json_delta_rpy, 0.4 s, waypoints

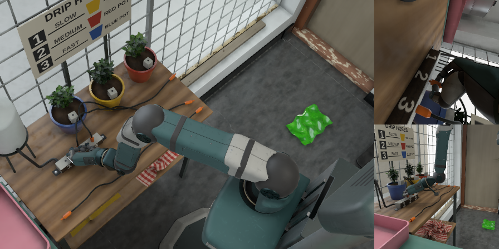R 676 87 53, 75 -43 -50, 52 86 3, 0, tips 17 35 106, 18 56 108, 5 37 70. Camera 143 500 1487, 16 -45 -88, -84 -54 12

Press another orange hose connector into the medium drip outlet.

{"arm": {"position": {"x": -1.7, "y": -1.1, "z": -6.0}, "rotation": {"roll": -0.1, "pitch": 0.6, "yaw": -0.2}, "thumb": {"thumb_x": 3.3, "thumb_y": 22.9, "thumb_z": -15.3}, "index": {"index_x": 5.3, "index_y": -22.2, "index_z": -17.2}, "middle": {"middle_x": 0.0, "middle_y": 0.1, "middle_z": 0.1}}}
